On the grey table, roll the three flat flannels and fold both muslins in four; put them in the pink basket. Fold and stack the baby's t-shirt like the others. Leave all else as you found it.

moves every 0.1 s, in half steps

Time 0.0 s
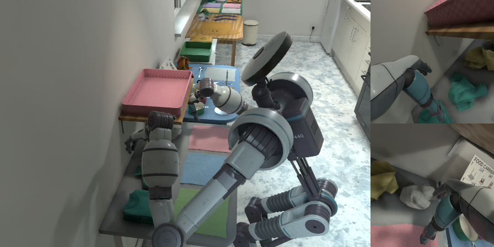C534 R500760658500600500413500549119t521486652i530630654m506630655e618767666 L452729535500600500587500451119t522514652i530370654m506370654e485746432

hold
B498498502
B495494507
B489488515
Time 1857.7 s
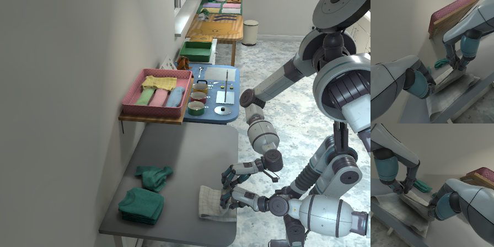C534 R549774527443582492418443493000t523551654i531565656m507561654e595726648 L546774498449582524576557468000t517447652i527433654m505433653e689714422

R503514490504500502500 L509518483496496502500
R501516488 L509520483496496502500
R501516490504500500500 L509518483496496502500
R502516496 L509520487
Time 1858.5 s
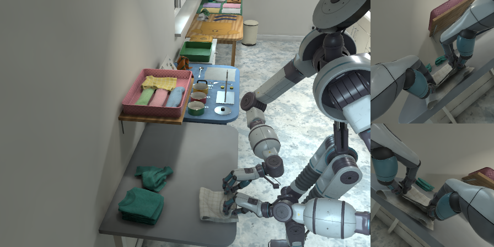C534 R550779524443582494419443491000t523551654i531565656m507561654e596728643 L549780495447582522576557469000t517447652i527433655m505433653e695716428

R502516504 L506516496
R504516504 L506516494
R504516502e502500498 L506514494
R508512501e500502498 L510510493
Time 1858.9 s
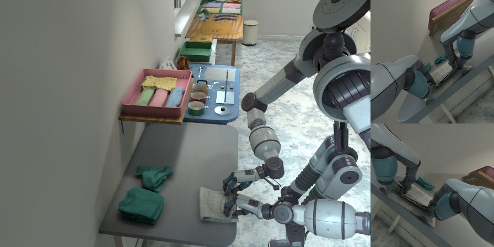C534 R551782524443582494419442491000t523551654i531566656m507562654e596729643 L550782495447582522576558469000t517447651i527432655m505433653e696717429

R514508501e504504500 L514508493
R518508501e508508499 L516508493
R518508501e508506499 L516508493
R518508501e508506499 L518508493
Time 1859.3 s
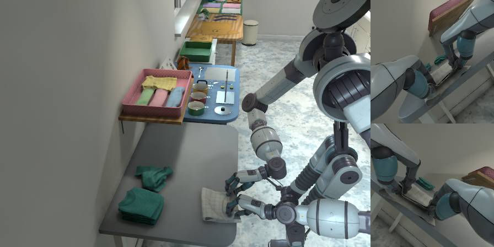C534 R554782523443582494419442491000t523551654i531566656m507562654e597730642 L552782494447582522576558469000t517447651i527432655m505433654e699716430

R518506501e508506499 L518508493
R518506501e508506499 L516508495
R516508501e506506500 L516508495
R516508501e506506500 L516508493
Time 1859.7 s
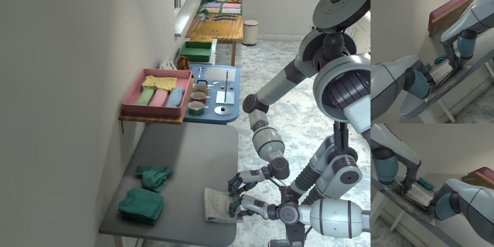C534 R557782523443582494419442492000t523551654i531566656m507562654e598731642 L556782494447582522576558469000t517447651i527432655m505433654e702715431

R516508501e508506499 L516508493
R512508501e506504500
L506508496
hold
hold
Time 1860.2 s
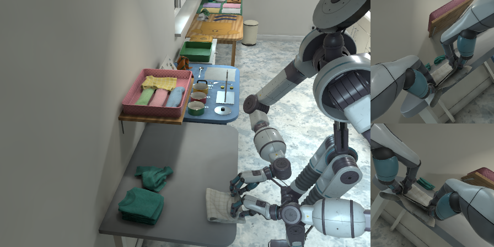C534 R559782523443582494419442491000t523551654i531566656m507562654e599731642 L557782494447582522576558469000t517447651i527432655m505433654e703714431

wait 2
R500504502t503533485 L500504496
R500502502t502524490i498483493m500495497 L498498496t507482492i502516493m501506497
R500498502t500507496i498496497m499503499 L496494496t505496499i502505498m501500500
R498496502t499502499i498498499m499503500 L496490498t504505501i502499500m500498501
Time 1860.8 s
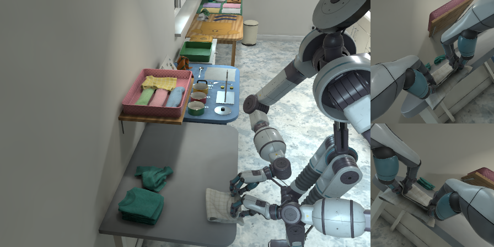C534 R559781523443582494419443491000t522550654i531567656m506563654e599731642 L557781494447582521576557469000t518448652i529433654m506433654e703713430

R496492502t499497500i498502499m500506501 L496490500t503509502i501494500m500494501
R496490500t500498500i499500499 L496490500t503507502i501497500m500497501
R496492498t500495500i500504499m500506501 L494492502t501507501i501495500m500496500
R496494498t500497500i500502499m500501500 L494494502t500502500i500499500m500499500
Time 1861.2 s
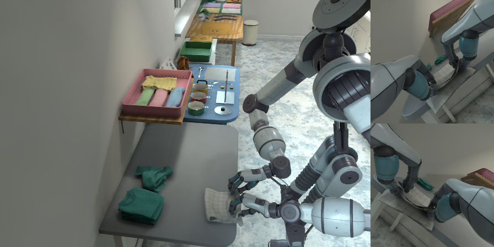C534 R558780523443582494419443491001t521547653i529568654m506569655e599731642 L556779494447582521576557469008t522457654i530428654m506428655e702713429

R494496498t500496500i500504500m500503500 L494496502t499503500i500496500m500496500
R494496498t500499500i500502501m500501500 L496498502t499500500i500499500m500499500
R494498500t500496500i500504501m500505500 L496498502t500503500i500496500m500496500
Rt500499500i500501500m500502500 L496498500t500501500i500499500m500499500
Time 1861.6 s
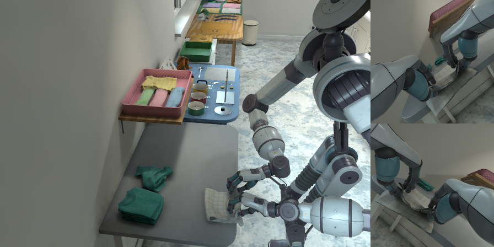C534 R557779523443582494419443491008t521544653i529573655m506572655e598730642 L555778494447582521576557469014t521459654i530425654m506425655e701713429

R501498508t500496500i500504500m500504500 L497498492t500504500i500496500m500496500
R503498514t501494500i500507500m500506500e497494512 L501498486t500507500i500494500m500494500
R505498518t501491500i500509500m500509500e499492516 L501498482t500508500i500492500m500492500
R507498518t501500500i500499500m500500499e501494516 L501498480t500500499i500500501m500501500
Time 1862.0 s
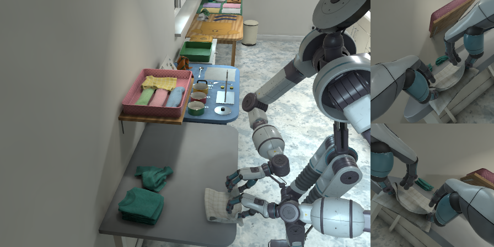C534 R557778525443582494419442491022t522537653i530580655m506579655e598729644 L554778492447582521576557469027t521466654i530418654m506418655e701712427

R509498519500500502500t500499500i501500500m500501500e505496518 L503498480t500501500i500499500m500499500
R509500519498500504500t500497500i500503500m500503500e507498518 L507498479502500502500t500504500i500497500m500496500
R509498517498500504500t499492500i500508500m500508500e507498516 L505498480502500504500t500507500i500493500m500492500
R511498517500500504500t500492500i500508500m500508500e507498514 L505498480502500506500
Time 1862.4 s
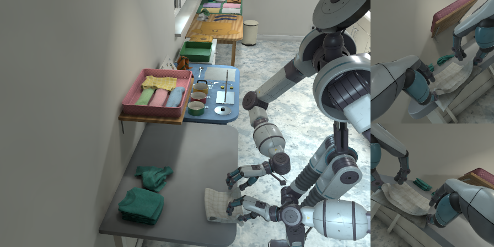C534 R559778529441581494420441492030t521533653i530583655m506583654e599729648 L555777488446581522575559470035t521470653i530415655m506414655e702710426

R511498519500500506500e507498516 L505498480
R511498517500500506500t500501500i500499500m500499500 L507498481500500506500t501500500i500500499m500501500
R513500511498500506500t500498500i500501500m500501500 L509498485502500506500t500503500i500497500m500497500
R516500505499500508500t500495500i500505500m500505500 L515500491503500508500t500507500i500493500m500494500
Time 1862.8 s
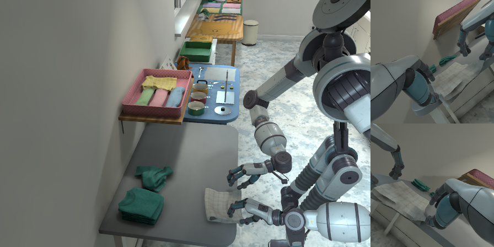C534 R561777532438578493422438492037t521529653i530586655m506587654e601729651 L556776484443579523573562470040t521472653i530412654m506412655e705709428

R520502503499500508500t500491500i500509500m500509500 L518502493503500508500t500508500i500492500m500492500
R520500503501500508500t500492500i500508500m500507500 L520502493503500508500
R518500503501500508500 L518500493505500508500
R518502503499500508500t500498500e506506496 L518502493505500508500
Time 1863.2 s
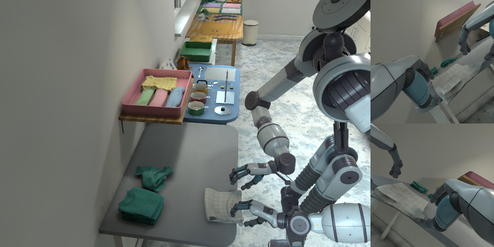C534 R565777532434574493426433492055t521520653i530596655m506596654e603730651 L560776483438575525569566472055t521480653i530404654m506404655e711709433

R520502503499500508500e506506494 L518502493503500508500
R518502501499500510500m500501500 L518502493503500508500t500501500m500499500
R518504495501500508500t500496500i500504500m500504500 L518502499503500508500t500504500i500496500m500496500
R515508489500500506500t500493500i500507500m500507500 L518506505502500506500t500507500i500493500m500493500
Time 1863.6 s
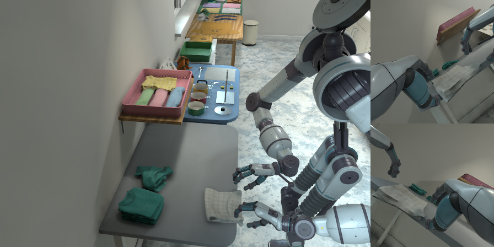C534 R568777533429570492430429492058t521519653i530597655m506598654e604732649 L563776482434571526565571473058t521481653i530403654m506402655e715710437

R515506485498502506500 L519508509502500506500
R515506487498502506500e525520486 L519508509502500504500
R517508487500500506500e534522492 L519508511502500504500
R515508487500500506500e534520494 L519506511502500506500
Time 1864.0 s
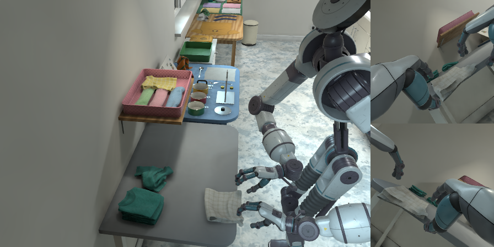C534 R571778530426567493433426493070t521513653i530603655m506603654e609735647 L566778483432568527563573474069t521487653i530397654m506397655e719711443

R517508487498500506500 L521508509502500506500
R515506487498500506500 L519508509502500506500
R515508487500500506500 L519508509502500504500
R513506487500500506500 L517508509502500504500
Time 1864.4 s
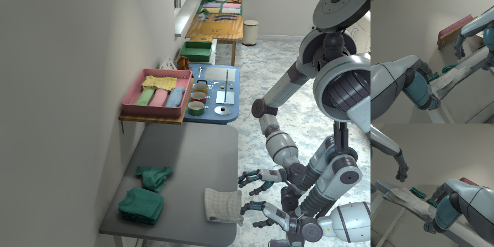C534 R574779527423564492436423493070t521513653i530603655m506603654e613738644 L570779485429565528560576476069t521487653i530397654m506397655e722712448

R509504491 L512504505
L504502502
hold
R500502500
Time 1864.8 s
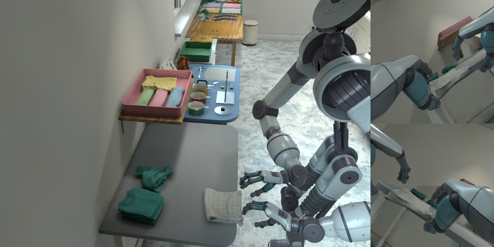C534 R575780526422563493438422493070t521513653i530603655m506603654e613739642 L572779486428564528559577476069t521487653i530397654m506397655e723712450

hold
hold
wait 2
R500502498
hold
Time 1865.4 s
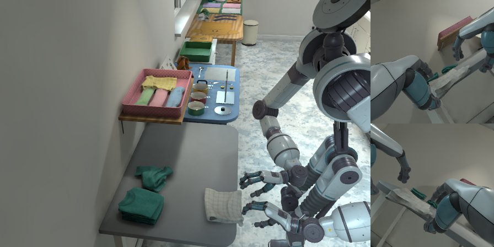C534 R576780526422563492438422493070t521513653i530603655m506603654e613739642 L572779486428564529559577476069t521487653i530397654m506397655e723712449

hold
hold
R498508496500498500500t500498500i500502500m500502500 L498508506500502502500t500503500i500498500m500498500e499510512
R495516490498496502500 L499518512502502504500t500506500i500495500m500495500e491518515
R495520486498496504500 L497524514502504504500t500505500e489520513
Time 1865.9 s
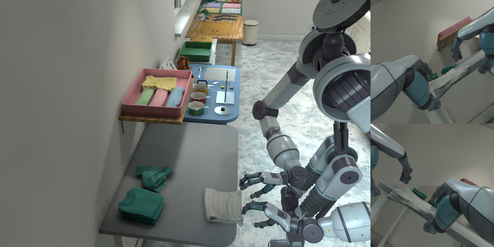C534 R575782525422562491438422493072t521512653i530605655m506604654e613739641 L572781487428563530558578476074t521490653i530395654m506394655e722714451

R495520486 L497524514e484518507
R495520486500496504500 L495522514500504502500
R493518488 L497522512502504504500i500499500m500499500
R487516491 L493520511t500504500i500495500m500496500
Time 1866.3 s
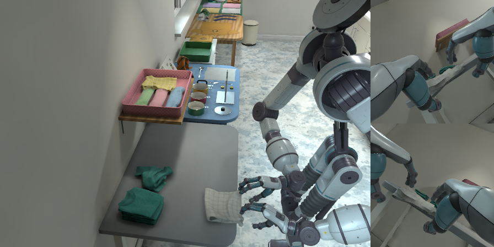C534 R574786522421560489441420492073t521511653i530605655m506605654e613740639 L571786490427561532555580475080t521492653i530392654m506392655e719717453

R481510493 L485514511t500506500i500494500m500494500
R478508498 L479510509500500502500
R478508500e486494497 L478510507
R478508498 L479510509500500502500
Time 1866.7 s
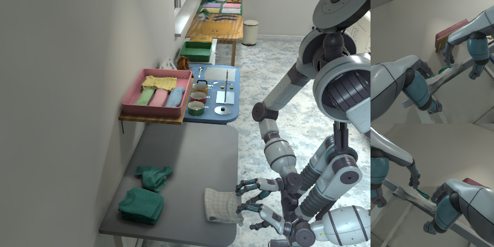C534 R570788521421560489441420492073t521511653i530605655m506605654e612740637 L567788492426559533554581476091t521498653i530386655m506386655e716721454

R478508496 L481510509502500502500
R480508495 L481510509
R478506498i500499500m500499500 L480508507500500502500t500502500i500498500m500499500
R480504499 L478506507m500498500
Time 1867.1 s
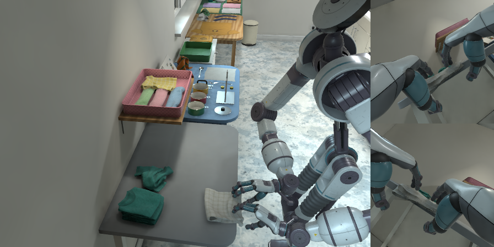C534 R565789520421560489441420492073t521511653i530605655m506605654e610739636 L563790494426558533553581476092t521498653i530386655m506386655e712725456

R484500501 L476502506500500502500
R486498503t500501500 L476498504
R486498503 L476498502
R486498503 L476498502
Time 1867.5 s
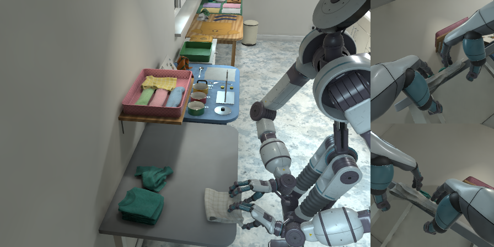C534 R562789521421560489440420492072t521512653i530604655m506604654e609739637 L558790495425557533552582476095t521500653i530385655m506384655e709727456

R486500501e488494501 L474498504
R486500503 L476498504
R486498503 L474498504502500502500
R486498503 L476498504
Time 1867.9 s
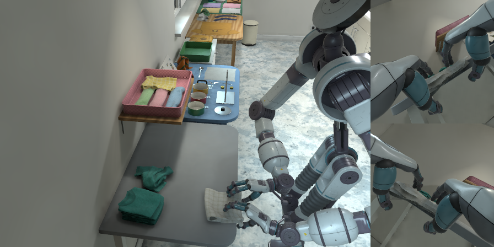C534 R559789521421560489440420492072t521512653i530604655m506604654e607738637 L553790496425557533552582477095t521500653i530385655m506384655e705729455

R488498501t500501500i500499500m500498500 L478498504t500498500i500502500m500502500
Rt500504500i500496500m500495500 L488496501t500495500i500505500m500505500
R502500500t500504500i500496500m500495500 L496492500i500506500
R508500499t500504500i500495500 L504490500498500498500t500499500i500501500m501500500
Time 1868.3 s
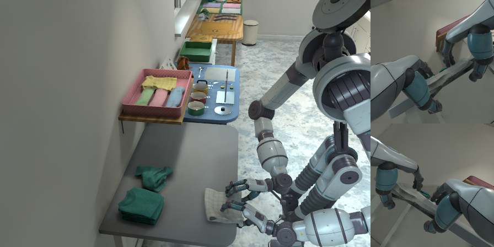C534 R558789521421560489440420492065t521515653i530601655m506600654e607737637 L550789496425556534552583477087t521496653i530389654m506388655e703730455

R510498499t500503500i500498500 L506490500t501492501i500505501m500503500
R508498499t501512499i500493499m500496499 L506492498t500499500i500501500m500502500
R506500500t500501500i500498500m500498500 L506492498500500498500t500497500i500503500m500501500
R506500500t500502500i500496500m500495500 L506494498t500488500i499508500m500504500
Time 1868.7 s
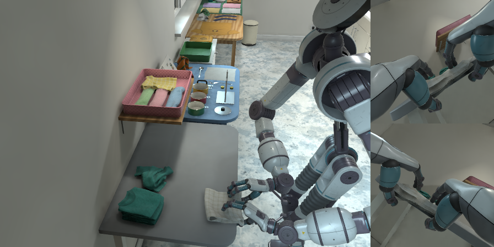C534 R560789521421560489440420492053t522522653i530595654m506596654e608738637 L551787496425558533553582476081t521493654i530392655m506390655e704729453

R508500499t500502500i500496500 L510496499500500498500t500499500i500502500m500503500
R508500499t500504500m500496500 L512500499t500499500i500503500m500505500
R506500502t500504500i500497500m500499500 L512498497498500498500m500501500
R506500502t501513498i500492499m500496499 L510498497t501487499i500509499m500504499
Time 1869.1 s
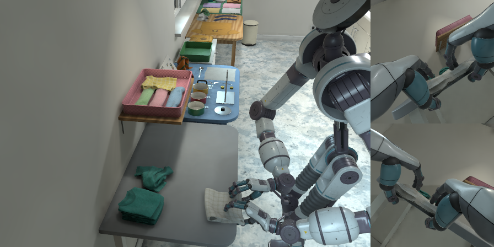C534 R561789521421560489440420492047t522524653i530591654m506592654e608738638 L553787495426559533554581476072t521488654i530397655m506394655e706727452

R506500500t500499500i500501500m500500501 L510498497498500498500t500501500i500501500m500502500
R508500497t499497500i500502500m500500501 L512500499500500498500t500501500m500503500
R506500500t499498501i500500501m500500501e496498498 L510498499500500498500t499500500i500502500m500501500
R506502500t500504500i500496500m500495499 L510498497500500498500i500505500m500504500
